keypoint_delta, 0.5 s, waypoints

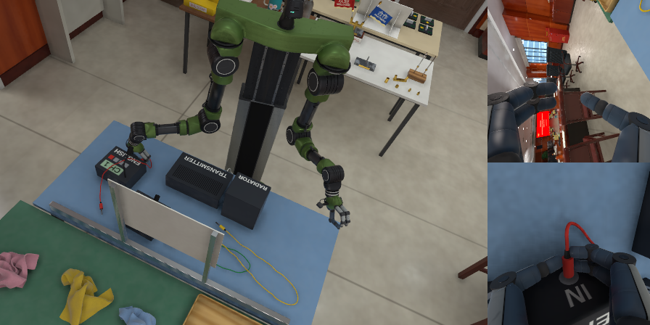R -283 1607 1187, 30 94 -15, 85 -34 -40, 7, tips 0 -15 128, 12 8 130, -12 11 131. L 645 1343 742, 28 26 -93, -8 97 25, 32, tips 0 25 130, 12 -24 131, -12 -24 130. Base. Camera 1631, 13 78 61, 99 -16 0

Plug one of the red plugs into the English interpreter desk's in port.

R500499505506497498494502504t500506497i500495497m500494496 L499501499t500500500i500500500m500500500 B500500500
